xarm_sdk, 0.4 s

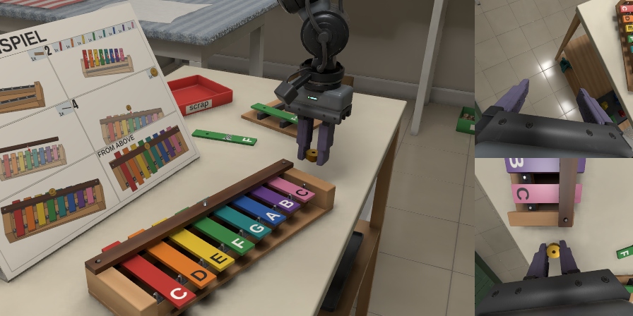R 365 -323 58, 0 0 -100, 22 -98 0, 24. L 456 93 164, 40 -15 -91, -26 -97 5, 94. Base. Camera 1030 160 474, -63 -62 -47, -71 70 2
right.set_servo_cartesian([364.5, -323.2, 58.1, 179.7, 0.0, 12.8])
right.set_gripper_position(219)
left.set_servo_cartesian([455.8, 93.1, 164.0, 177.1, -24.9, -13.7])
left.set_gripper_position(850)
base.move(0.0, 0.0, 0.0)

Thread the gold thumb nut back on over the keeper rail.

right.set_servo_cartesian([436.8, -325.5, 80.6, 179.8, 0.1, 13.9])
right.set_gripper_position(0)
left.set_servo_cartesian([456.5, 93.4, 164.2, 177.1, -24.9, -13.7])
